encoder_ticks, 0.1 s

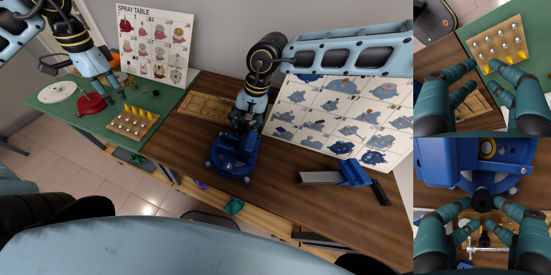R joints 124 21 -118 99 -60 73 162, 444 -52 92, 0 0 -100, 11 99 0, 28, tips 18 -21 131, 19 22 131, -19 11 128, -19 -10 128. L joints 106 77 -81 111 -77 112 89, 399 350 181, 0 0 -100, 62 79 0, 16, tips 19 17 131, 19 -16 131, -19 -16 131, -19 16 131. Torso joints 617. Base. Camera 123 15 455, 55 11 -83, 19 -98 0
3455,2288,704,3178,1362,2873,3896,28,18,-21,131,19,22,131,-19,11,128,-19,-10,128,3255,2920,1129,3309,1172,3317,3060,16,19,17,131,19,-16,131,-19,-16,131,-19,16,131,617,0,0,2048

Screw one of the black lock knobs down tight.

3424,2287,740,3168,1336,2897,3673,32,18,-24,131,19,25,131,-19,19,129,-19,-18,129,3255,2919,1129,3308,1172,3317,3059,16,19,16,131,19,-16,131,-19,-16,131,-19,16,131,617,0,0,2048
